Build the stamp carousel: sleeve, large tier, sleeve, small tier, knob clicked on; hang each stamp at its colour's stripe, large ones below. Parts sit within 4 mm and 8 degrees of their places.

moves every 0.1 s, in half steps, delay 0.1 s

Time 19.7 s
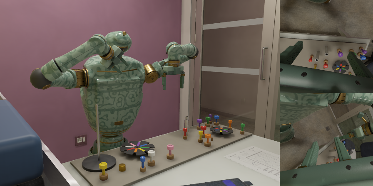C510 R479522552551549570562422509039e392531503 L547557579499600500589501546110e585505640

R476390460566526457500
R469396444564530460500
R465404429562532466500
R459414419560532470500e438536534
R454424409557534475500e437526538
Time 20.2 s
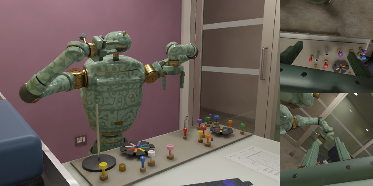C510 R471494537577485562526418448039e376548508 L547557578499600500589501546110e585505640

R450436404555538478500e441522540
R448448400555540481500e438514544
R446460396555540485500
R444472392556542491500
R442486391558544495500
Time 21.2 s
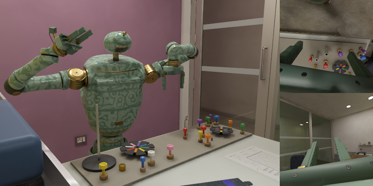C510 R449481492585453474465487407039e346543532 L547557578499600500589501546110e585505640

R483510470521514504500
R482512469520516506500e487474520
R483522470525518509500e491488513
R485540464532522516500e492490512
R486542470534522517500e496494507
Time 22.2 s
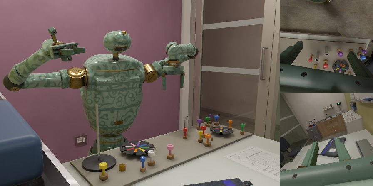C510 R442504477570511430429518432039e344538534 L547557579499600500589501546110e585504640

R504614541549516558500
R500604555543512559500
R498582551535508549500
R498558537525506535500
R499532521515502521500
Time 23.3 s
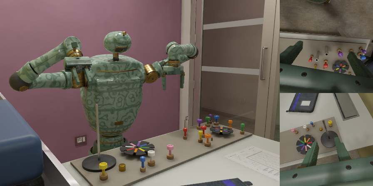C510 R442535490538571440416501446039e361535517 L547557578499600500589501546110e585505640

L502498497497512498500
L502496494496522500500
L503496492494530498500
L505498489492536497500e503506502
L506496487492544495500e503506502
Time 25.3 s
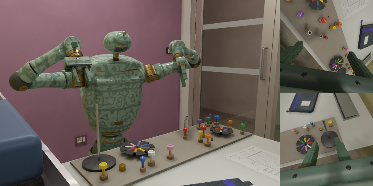C510 R442534490538571440416501446039e361535517 L561545560514587452481455413110e591520644

L524476492498556456500
L523476491498552456500
L522480492498546458500
L522480495499540461500
L520480499499536464500
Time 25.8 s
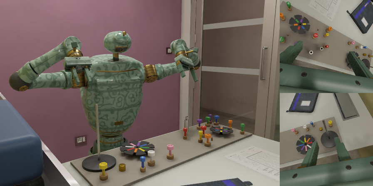C510 R443534490538571440416501446039e361535517 L567540558521578441427472437110e591524647

L516482498500532467500
L514486497501526469500
L513488499502520475500
L509490501502514482500
L506492502500510488500
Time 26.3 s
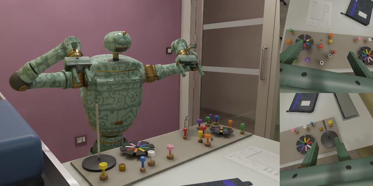C510 R443535490538571440416501446039e361535517 L571536557526572436409496458110e591526649

L504496500500506493500
L502498501
hold
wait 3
R500500500 L500500500
R500502500e497496505 L500502500e500494504
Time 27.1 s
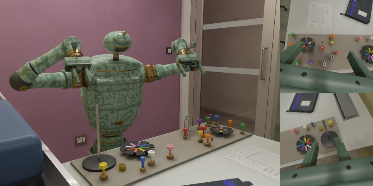C510 R443534490538571440416501446039e361535517 L572535557527571435408500462110e591526649

Re495490508 Le498488506
Re491488511 Le496484509
Re490486512 L499502502e497482512
Re490484515 Le496478514
Re488480518 Le495472516
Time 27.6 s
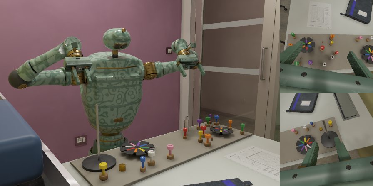C510 R443535490538571441416501446039e359533519 L572535557527571435408500462110e590523651

Re487478520 Le495470516
R497502501e487476520 Le494470513
Re488476518 Le494472513
Re492478516 Le495472511
Re492476516 Le495470511
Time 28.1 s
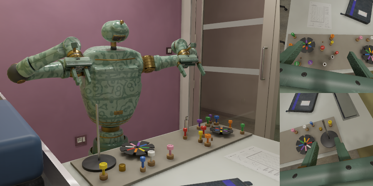C510 R443535490538571441416501446039e356527524 L572535557527571435408500462110e589515655

Re492476516 Le495470511
Re492476516 L499498502e495472508
R499498502e494478513 Le496476507
Re495482508 L499498502e497482505
Re497488505 Le498488503
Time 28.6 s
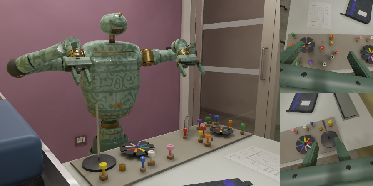C510 R443535490538571441416501446039e354521528 L572535557527571435408500462110e588507658

Re500492504 L500496500e499492502
hold
hold
hold
hold
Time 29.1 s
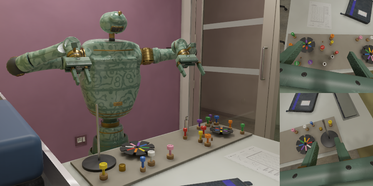C510 R443535490538571441416501446039e353519529 L572535557527571435408500462110e587506658

hold
B500499501
B503492504
B508479510
B514465517
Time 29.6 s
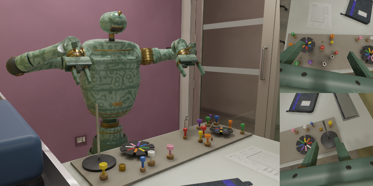C510 R443534489539570441416500446039e353519527 L571535557527571435408499461110e586506658

B518455523
R495502497500500500500 B520449526
B521446527
B521447526
B519452524
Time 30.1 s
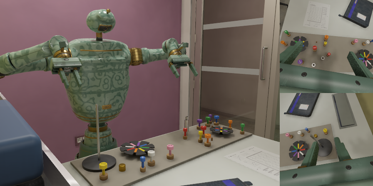C510 R437534467544570444421500438039e345519500 L559535546533571438412500453110e567506649

B516461520
B511473514
B505487506
hold
hold
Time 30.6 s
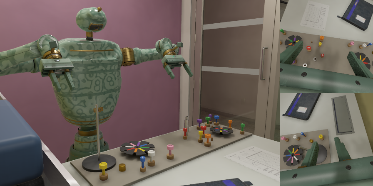C510 R435535453547571447425501434039e341519478 L553535539537571440415500448110e553506642

hold
hold
hold
hold
L502516510499500499460
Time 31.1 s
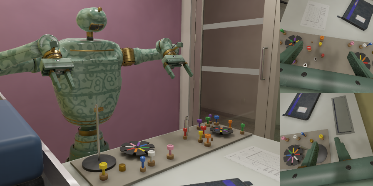C510 R435535454547571447425501434039e341519479 L553535539536571439414500448110e553506642

L503538518497498497460
L505560528494498498460
L508574536493496496463
L509582541493496496500
L507584541493496496500
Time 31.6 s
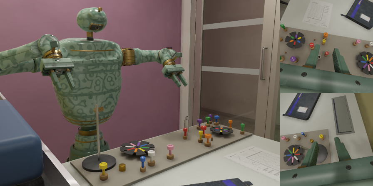C510 R435535454547571447425501434039e341519479 L555549546540567437416500446033e550510650

L507584541493498496500
L509584541493496493500
L511584542493496493500
L511582542491496495500
L508580539493496496500
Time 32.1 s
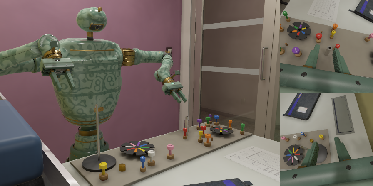C510 R435535454547571447425501434039e341519479 L557573557545561434418499443033e545514660

L508574536494498495500
L507556528494498495500
L504538520
L501518508499500499500
hold
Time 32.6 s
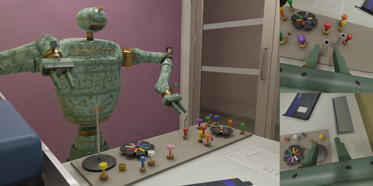C510 R435535454547571447425500434039e341519479 L559589565548556433419499441033e544516660

hold
L500498500
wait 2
L509508490
L518520476
L522526469
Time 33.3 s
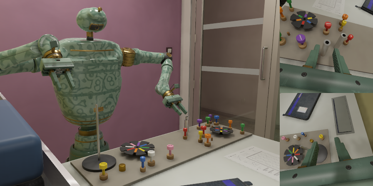C510 R435534454547570447425500434039e341519479 L560591563548556432419499441033e545517659

L522524469
L517518475e518508465
L513514482
L508506491
L501502499
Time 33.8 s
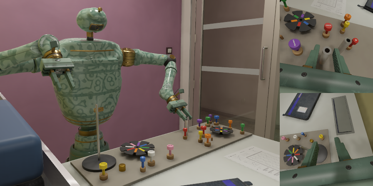C510 R435535454547571447425500434039e341519479 L565596556548556432419499441033e550520649

hold
L500498500500500500484
hold
hold
hold
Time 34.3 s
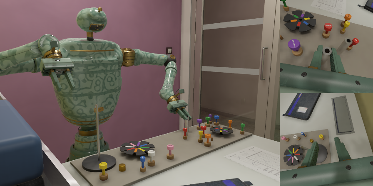C510 R435535454547571447425500434039e341519479 L565596556548556432419499441019e550520649

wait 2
L499478501
L496456499
L476444479500506500500
L454442459500510500500
L437444444500514500500
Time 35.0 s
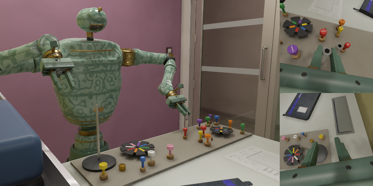C510 R435534454547570447425500434039e341519479 L562587553546556431417499444019e549518652

L430446438500516500500
L428446436499516499500
L428448436500514500500e523494435
L428448436500516500500e523484426
L430450438500516500500
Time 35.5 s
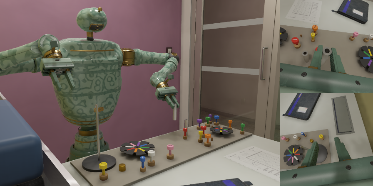C510 R435534454547571447425500434039e341519479 L543572536536556426410499456019e554517640

L428450439500516500500
L427448438500516500500
L427446438499516499500
L428446436497516500500
L428448436499516501500
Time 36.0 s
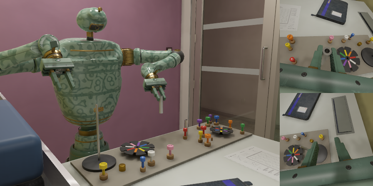C510 R435535454547571447425500434039e341519479 L523559519525556421405499470019e558512617

L427448438500516500500e486458410
L428446439500516500500
L427446441500516500500
L426448439500516500500
L427448438499516501500
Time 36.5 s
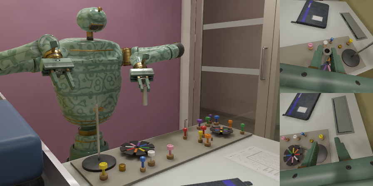C510 R435535454547571447425500434039e341519479 L503545502512556418401499484019e553502593

L427450438499516501500
L425454436499516499500
L424462435499516499500
L421472435499516501500
L421482432499516501500
